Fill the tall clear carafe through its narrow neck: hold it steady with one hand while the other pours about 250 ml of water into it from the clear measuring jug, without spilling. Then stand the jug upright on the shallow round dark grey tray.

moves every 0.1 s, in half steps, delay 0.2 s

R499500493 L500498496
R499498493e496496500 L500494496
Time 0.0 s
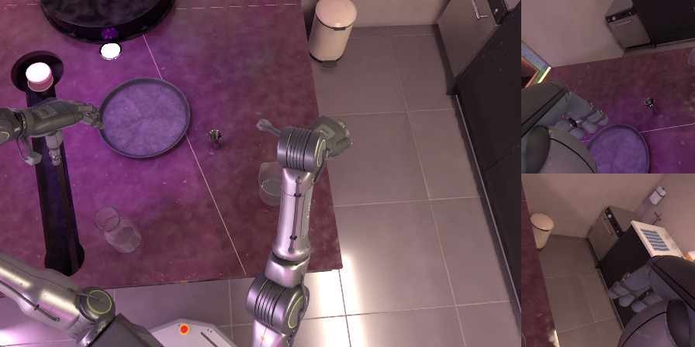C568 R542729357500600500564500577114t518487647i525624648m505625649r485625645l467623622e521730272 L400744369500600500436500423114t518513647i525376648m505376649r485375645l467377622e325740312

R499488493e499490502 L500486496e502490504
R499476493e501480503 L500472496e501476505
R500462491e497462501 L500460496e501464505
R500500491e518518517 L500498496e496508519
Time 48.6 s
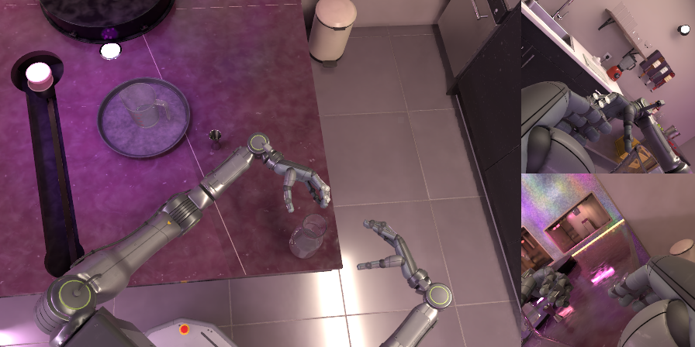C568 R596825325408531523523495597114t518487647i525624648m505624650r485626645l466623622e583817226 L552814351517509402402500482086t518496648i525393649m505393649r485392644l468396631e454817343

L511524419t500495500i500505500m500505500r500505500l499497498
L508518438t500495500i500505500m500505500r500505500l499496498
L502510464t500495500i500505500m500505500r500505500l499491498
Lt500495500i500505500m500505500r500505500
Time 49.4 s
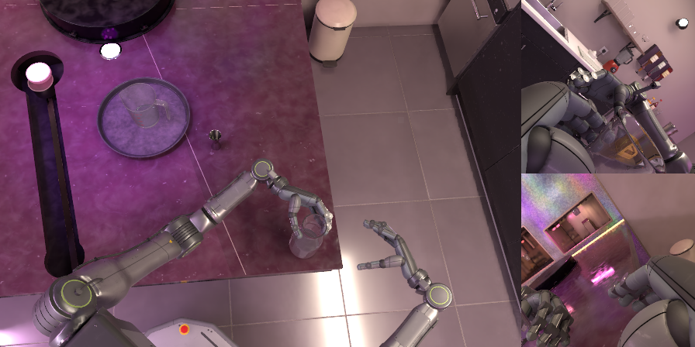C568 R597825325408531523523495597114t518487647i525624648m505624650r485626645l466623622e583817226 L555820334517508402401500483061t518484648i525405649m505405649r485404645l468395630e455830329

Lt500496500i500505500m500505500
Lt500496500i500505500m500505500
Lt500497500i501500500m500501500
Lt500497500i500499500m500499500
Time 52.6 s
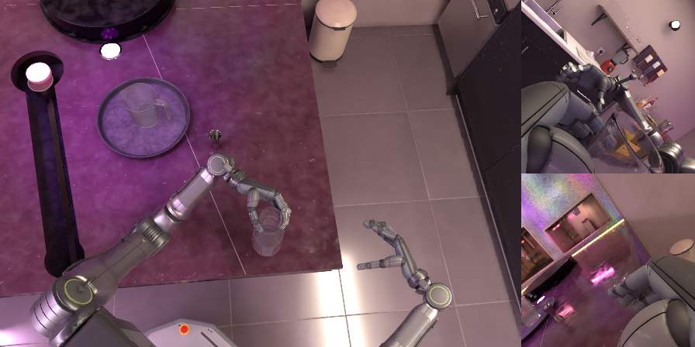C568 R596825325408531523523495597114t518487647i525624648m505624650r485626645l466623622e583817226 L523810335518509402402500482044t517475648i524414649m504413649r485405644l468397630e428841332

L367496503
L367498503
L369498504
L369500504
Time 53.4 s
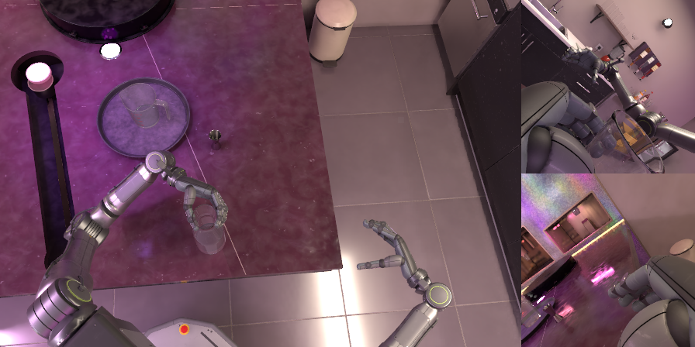C568 R596825325408531523523495597114t518487647i525624648m505624650r485626645l466623622e583817226 L473811336517509402402500483044t517475648i524414649m504413649r485406644l468397630e379840335

L370502502
L370502502
L370500502
L370502502
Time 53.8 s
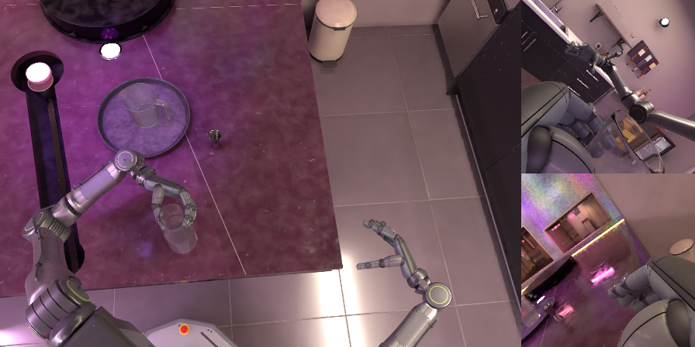C568 R596825325408531523523495597114t518487647i525624648m505624650r485626645l466623622e583817226 L452812337517509402402500483044t517475648i524414649m504413649r485406644l468397630e353830333

L370504502
L374508502
L382512502
L401514501
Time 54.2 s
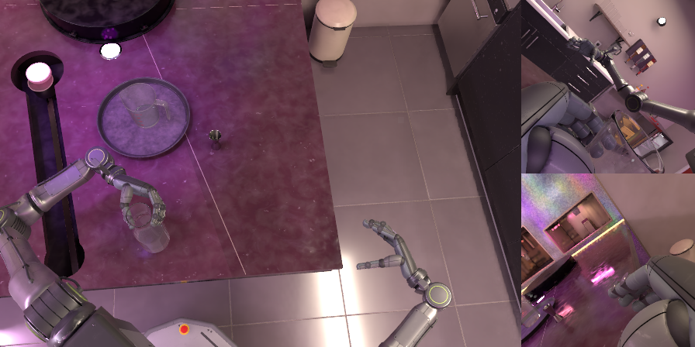C568 R596825325408531523523495597114t518487647i525624648m505624650r485626645l466623622e583817226 L426813337517509402402500482044t517475648i524414649m504413649r485406644l468397630e331813329

L421516501
L444516501
L462516499
L476516498
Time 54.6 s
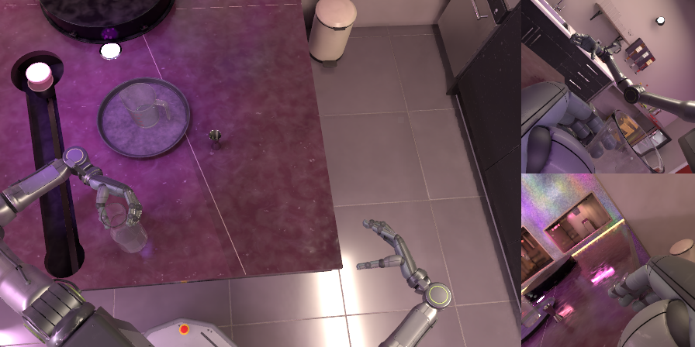C568 R596825325408531523523495597114t518487647i525624648m505624650r485626645l466623622e583817226 L409816338518509402402500482044t517475648i524414649m504414649r485406644l468397630e319800325

L486512497
L493508492t505469492i501516497m501509498r499503500l499501500
L499504486
L501502487
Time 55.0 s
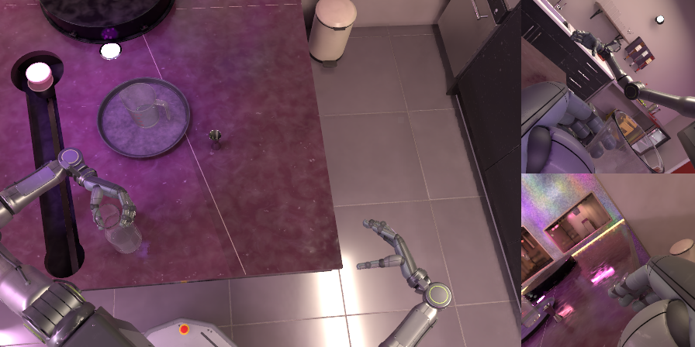C568 R596825325408531523523495597114t518487647i525624648m505624650r485626645l466623622e583817226 L405819338517508402401500483044t517475648i524414649m504414649r485406644l468397630e318800323

hold
Lt504470491i500517496r500504500l500501500
hold
hold
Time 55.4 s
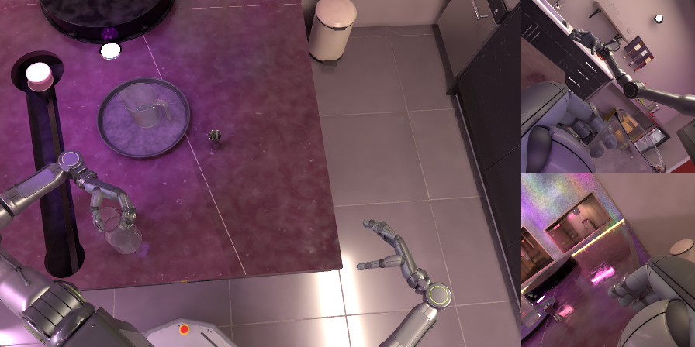C568 R596825325408531523523495597114t518487647i525624648m505624650r485626645l466623622e583817226 L405820336517509402401501483044t518475648i525414649m505413649r485406644l467398630e318801322

L499496497500500500500
hold
hold
hold
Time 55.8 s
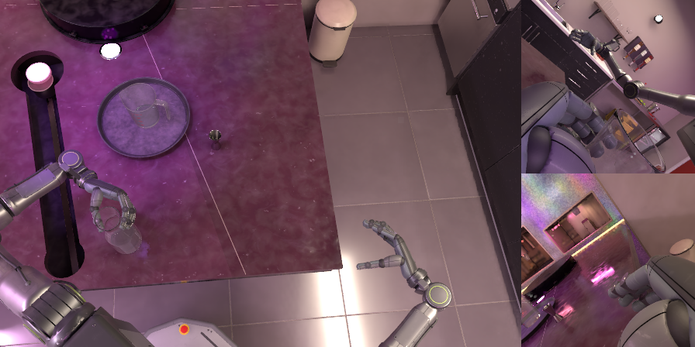C568 R596825325408531523523495597114t518487647i525624648m505624650r485626645l466623622e583817226 L405820336517509402401501483044t519475648i525414649m505413649r485406645l467399630e318801322

L500498496t502475494i500515497m500508498l500501500
Lt501489498i500506499m500503499r500501500
Lt500501500i500499500m500499500r500499500l500499500
hold
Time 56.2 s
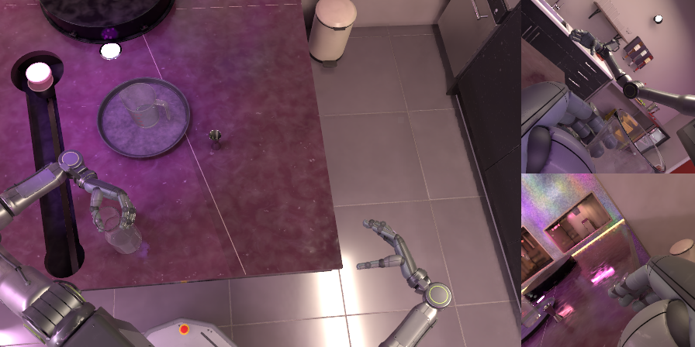C568 R596825325408531523523495597114t518487647i525624648m505624650r485626645l466623622e583817226 L405820336517509402401501483044t519475648i525414649m505413649r485406645l467400630e318801322

Li500499500m500499500r500499500l500498500
Lt500499500m500499500r500499500l500498500
Lt500501500i500498500m500498500r500497500l500497500
Lt500505500i500494500m500494500r500494500l500495499
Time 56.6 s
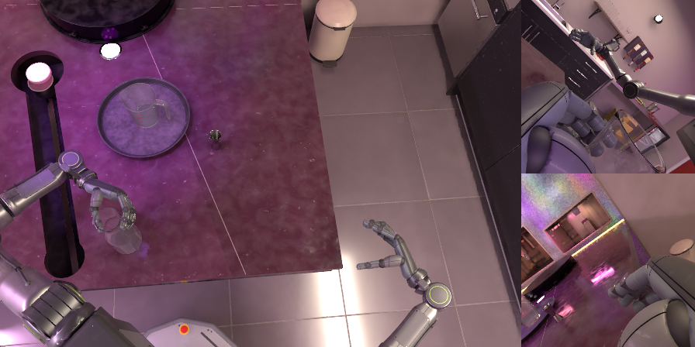C568 R596825325408531523523495597114t518487647i525624648m505624650r485626645l466623622e583817226 L405820336517508402401501483048t518477648i525412649m505411649r485404645l467398630e318801322

Lt500510500i500490500m500492500r500491500l500493498
Lt500512500i500488500m500490500r500490500l500491497
Lt500511500i500489500m500490500r500489500l500490496
Lt500510500i500490500m500489500r500489500l500491496
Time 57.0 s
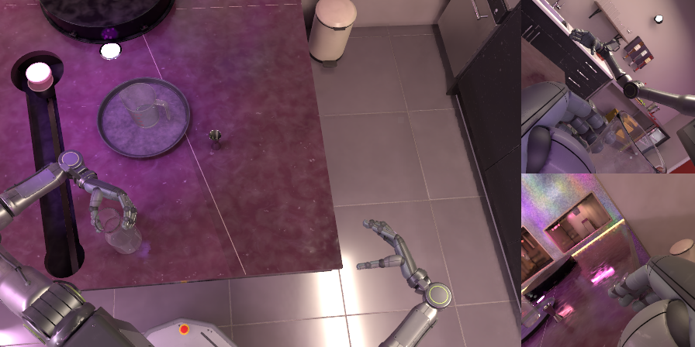C568 R596825325408531523523495597114t518487647i525624648m505624650r485626645l466623622e583817226 L405820336517508402401501483062t518484648i525404649m505404649r485397645l467391629e318801322

Lt500508500i500493500m500492500
Lr500497500
Lr500501500l500501500
Lm500499500
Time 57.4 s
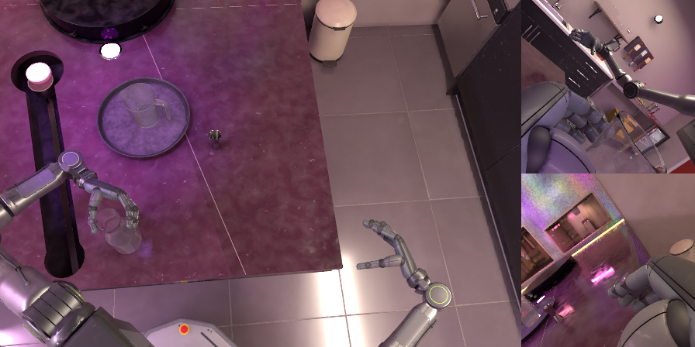C568 R596825325408531523523495597114t518487647i525624648m505624650r485626645l466623622e583817226 L405820336517508402401501483086t518496648i525392649m505393649r485385645l467381624e318801322

L501498498r500503500l500502501
L498494512
L494488531499500502500r500503500l500502501
L490476559r500503500l500502501
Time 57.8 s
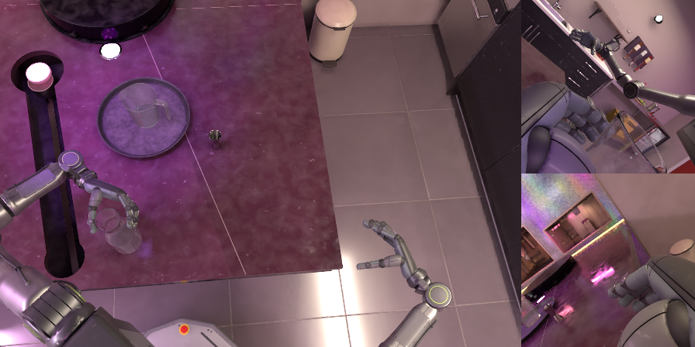C568 R596825325408531523523495597114t518487647i525624648m505624650r485626645l466623622e583817226 L405820337517508402401501483089t518498648i525391649m505391649r485387645l467382625e318801322

L487466580l500502501
L485454591l500503501
L485442591
L486430582l500502501
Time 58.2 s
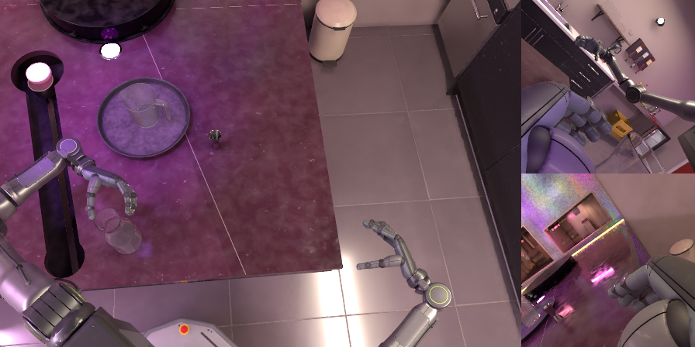C568 R596825325408531523523495597114t518487647i525624648m505624650r485626645l466623622e583817226 L403817346517508402401500483089t518498648i525391649m505391649r485390645l467384626e321800327

L486420573l500504502
L488424558
L491436543l500502501
L496460523l500499500
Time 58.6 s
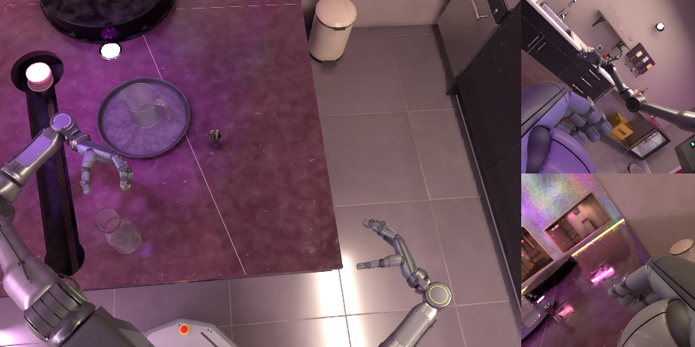C568 R596825325408531523523495597114t518487647i525624648m505624650r485626645l466623622e583817226 L400806362517508402401500483089t518498648i525391649m505391649r485390645l467387627e326795337

L500480509
hold
hold
hold
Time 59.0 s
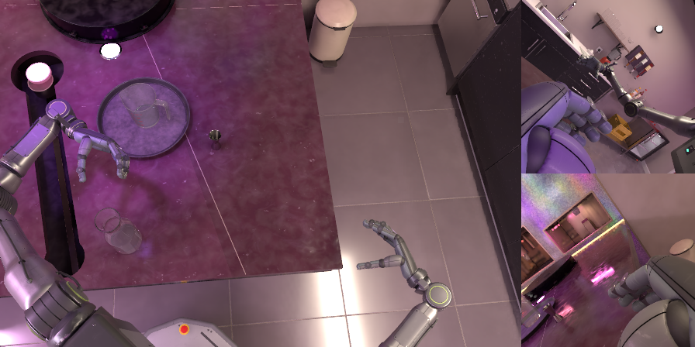C568 R596825325408531523523495597114t518487647i525624648m505624650r485626645l466623622e583817226 L399798368517508402401500483089t518498648i525391649m505391649r485390645l467390629e329791341

hold
hold
L503498495
hold
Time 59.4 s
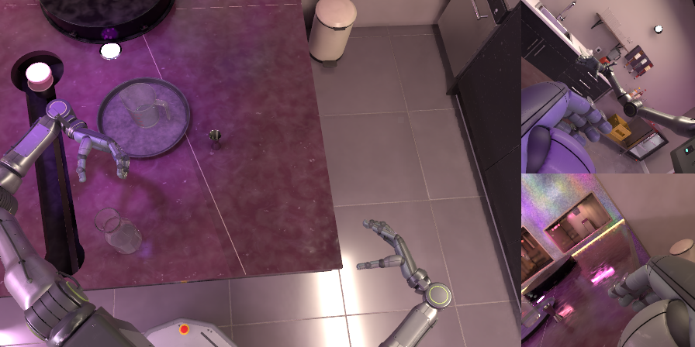C568 R596825325408531523523495597114t518487647i525624648m505624650r485626645l466623622e583817226 L399798368517508402401500483089t518498648i525391649m505391649r485390645l468390629e329791341

hold
hold
L500496496
hold
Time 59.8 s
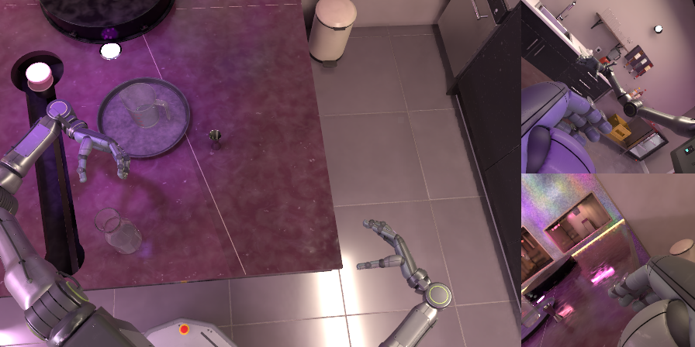C568 R596825325408531523523495597114t518487647i525624648m505624650r485626645l466623622e583817226 L400798368517508402401500483089t518498648i525391649m505391649r485390645l468390629e329791341

hold
hold
hold
hold
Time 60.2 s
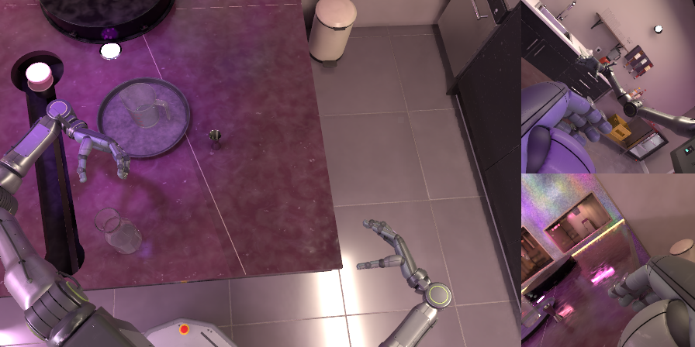C568 R596825325408531523523495597114t518487647i525624648m505624650r485626645l466623622e583817226 L400798368517508402401500483089t518498648i525391649m505391649r485390645l468390629e329791341

hold
hold
hold
hold
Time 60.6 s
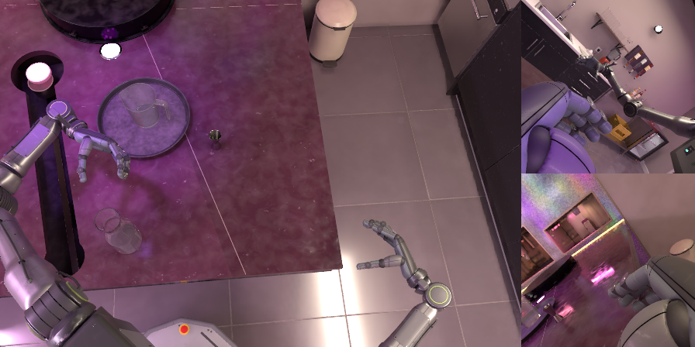C568 R596825325408531523523495597114t518487647i525624648m505624650r485626645l466623622e583817226 L400798368517508402401500483089t518498648i525391649m505391649r485390645l468390629e329791341

hold
hold
hold
hold
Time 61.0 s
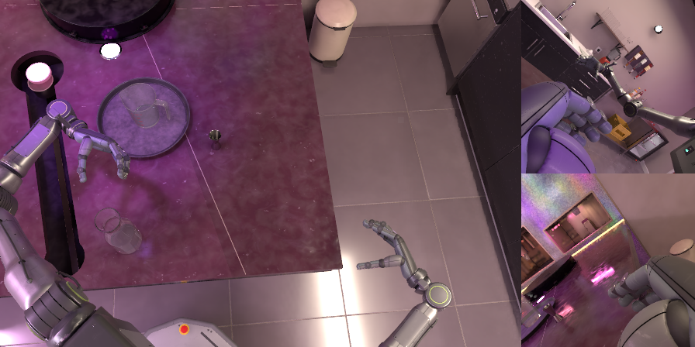C568 R596825325408531523523495597114t518487647i525624648m505624650r485626645l466623622e583817226 L400798368517508402401500483089t518498648i525391649m505391649r485390645l468390629e329791341

done
